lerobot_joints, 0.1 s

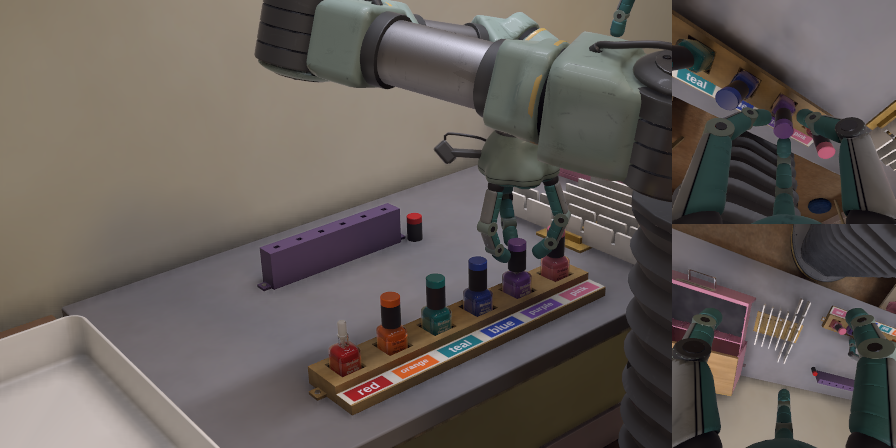R joints 109 32 -80 107 -116 131 121, 433 -130 300, 0 0 -100, 0 100 0, 142, tips 0 -82 147, 71 41 147, -71 41 147. L joints 101 35 -110 125 -116 88 48, 395 134 85, 0 -1 -100, 97 -26 0, 34, tips 0 25 147, 21 -13 146, -22 -13 147. Torso joints 308. Base. Camera -531 749 616, 85 -34 -41, -40 -91 -6
{"right_j1.pos": 108.6, "right_j2.pos": 32.2, "right_j3.pos": -80.1, "right_j4.pos": 106.5, "right_j5.pos": -116.2, "right_j6.pos": 130.7, "right_j7.pos": 120.9, "right_grip.pos": 100, "right_thumb_x.pos": 0.0, "right_thumb_y.pos": -81.8, "right_thumb_z.pos": 146.7, "right_index_x.pos": 70.7, "right_index_y.pos": 40.8, "right_index_z.pos": 146.7, "right_middle_x.pos": -70.7, "right_middle_y.pos": 40.8, "right_middle_z.pos": 146.7, "left_j1.pos": 100.5, "left_j2.pos": 34.7, "left_j3.pos": -109.6, "left_j4.pos": 124.7, "left_j5.pos": -116.4, "left_j6.pos": 87.6, "left_j7.pos": 47.9, "left_grip.pos": 24, "left_thumb_x.pos": 0.0, "left_thumb_y.pos": 25.3, "left_thumb_z.pos": 146.9, "left_index_x.pos": 21.5, "left_index_y.pos": -12.6, "left_index_z.pos": 146.1, "left_middle_x.pos": -22.0, "left_middle_y.pos": -12.7, "left_middle_z.pos": 146.7, "t1.pos": 308.2, "forward.pos": 0.0, "left.pos": 0.0, "turn_left.pos": 0.0}

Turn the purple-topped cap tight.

{"right_j1.pos": 108.3, "right_j2.pos": 32.3, "right_j3.pos": -80.1, "right_j4.pos": 106.7, "right_j5.pos": -116.3, "right_j6.pos": 130.5, "right_j7.pos": 121.1, "right_grip.pos": 100, "right_thumb_x.pos": 0.0, "right_thumb_y.pos": -81.8, "right_thumb_z.pos": 146.7, "right_index_x.pos": 70.7, "right_index_y.pos": 40.8, "right_index_z.pos": 146.8, "right_middle_x.pos": -70.7, "right_middle_y.pos": 40.8, "right_middle_z.pos": 146.8, "left_j1.pos": 97.5, "left_j2.pos": 35.4, "left_j3.pos": -106.2, "left_j4.pos": 124.7, "left_j5.pos": -119.1, "left_j6.pos": 91.4, "left_j7.pos": 76.0, "left_grip.pos": 24, "left_thumb_x.pos": 0.0, "left_thumb_y.pos": 25.3, "left_thumb_z.pos": 146.9, "left_index_x.pos": 21.5, "left_index_y.pos": -12.7, "left_index_z.pos": 146.0, "left_middle_x.pos": -21.9, "left_middle_y.pos": -12.1, "left_middle_z.pos": 146.8, "t1.pos": 310.1, "forward.pos": 0.0, "left.pos": 0.0, "turn_left.pos": 0.0}
